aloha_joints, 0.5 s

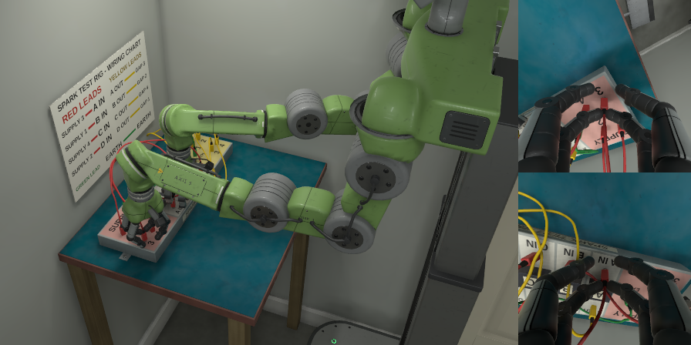R joints -26 26 56 13 35 -111 -44, 600 52 79, 8 3 -100, -28 96 1, 25, tips 18 -20 147, 18 20 147, -18 10 143, -18 -10 143. L joints 2 11 66 25 45 -121 -82, 610 205 79, 7 -5 -100, 53 85 -1, 26, tips 18 21 146, 18 -21 147, -18 -9 142, -18 9 142. Torso joints 739. Base. Camera 20 1010 1092, 26 -72 -64, -93 -36 2
[0.039, 0.185, 1.147, 0.444, 0.777, -2.104, -1.437, 0.20, 0.018, 0.021, 0.146, 0.018, -0.021, 0.147, -0.018, -0.009, 0.142, -0.018, 0.009, 0.142, -0.452, 0.458, 0.980, 0.232, 0.616, -1.931, -0.772, 0.19, 0.018, -0.020, 0.147, 0.018, 0.020, 0.147, -0.018, 0.010, 0.143, -0.018, -0.010, 0.143, 0.739, 0.000, 0.000, 0.000]

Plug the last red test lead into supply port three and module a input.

[0.035, 0.189, 1.131, 0.447, 0.766, -2.087, -1.444, 0.20, 0.018, 0.021, 0.147, 0.018, -0.021, 0.147, -0.018, 0.004, 0.136, -0.018, -0.004, 0.136, -0.453, 0.442, 0.981, 0.239, 0.612, -1.921, -0.776, 0.20, 0.018, -0.020, 0.147, 0.018, 0.021, 0.147, -0.018, -0.005, 0.136, -0.018, 0.005, 0.136, 0.739, 0.000, 0.000, 0.000]
